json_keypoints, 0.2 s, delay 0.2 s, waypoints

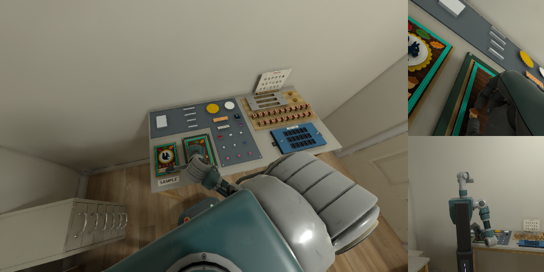R 347 -99 8, 4 -2 -100, 94 -35 4, 7, tips 18 29 106, 19 60 108, 6 43 68, -10 41 60, -22 40 55. Base. Head -28 60. Camera 109 -33 666, 44 -23 -87, -46 -89 0
{"arm": {"points": [342.3, -96.7, 128.0, 334.4, -94.5, 7.5, 359.6, -103.9, 8.7], "thumb": [17.7, 29.5, 106.1], "index": [18.5, 59.6, 108.1], "middle": [6.4, 43.2, 68.2], "ring": [-9.9, 40.9, 60.4], "little": [-21.5, 40.5, 54.5]}, "base": [0.0, 0.0, 0.000], "head": [-0.482, 1.055]}

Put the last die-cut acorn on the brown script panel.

{"arm": {"points": [342.5, -97.2, 122.0, 335.9, -95.1, 1.6, 358.1, -103.3, 2.6], "thumb": [17.9, 30.5, 105.2], "index": [19.1, 56.2, 106.5], "middle": [6.1, 43.2, 68.3], "ring": [-10.0, 40.8, 60.6], "little": [-21.2, 40.0, 54.8]}, "base": [0.1, -0.1, 0.000]}
